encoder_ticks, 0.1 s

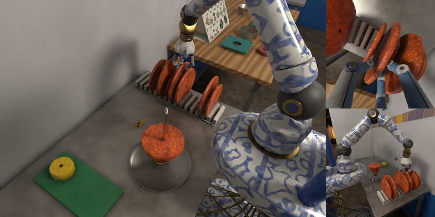R joints 15 40 -15 94 13 47 -35, 509 -219 199, 0 0 -100, 100 -1 0, 5, tips 0 -16 146, 5 5 145, -6 5 144. Torso joints 591. Base. Camera 173 558 767, 33 -62 -71, -85 -53 7
2219,2506,1874,3123,2201,2585,1647,5,0,-16,146,5,5,145,-6,5,144,591,0,0,2048

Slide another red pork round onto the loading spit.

2215,2487,1869,3117,2194,2610,1653,16,-1,8,132,-14,-15,126,16,-10,125,591,0,0,2048
